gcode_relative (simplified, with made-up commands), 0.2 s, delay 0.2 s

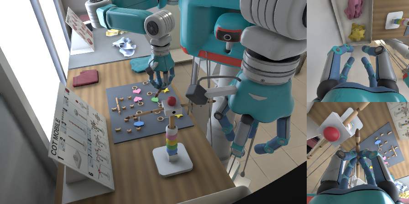R 356 -123 335, 0 0 -100, -54 -84 0, 8, tips 0 -11 122, 11 0 122, 0 11 122, -11 0 122. L 603 220 495, 0 0 -100, 0 -100 0, 30, tips 0 22 123, 22 0 123, 0 -22 123, -22 0 123. Base. Camera 873 257 771, -61 -50 -62, -60 80 -6

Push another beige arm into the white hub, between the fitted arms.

T1 G91 G1 X31.0 Y42.5 Z2.1 A-0.1 B0.2 C9.3 S0.0
T2 G91 G1 X0.0 Y0.0 Z0.0 A0.0 B0.0 C0.0 S30.2
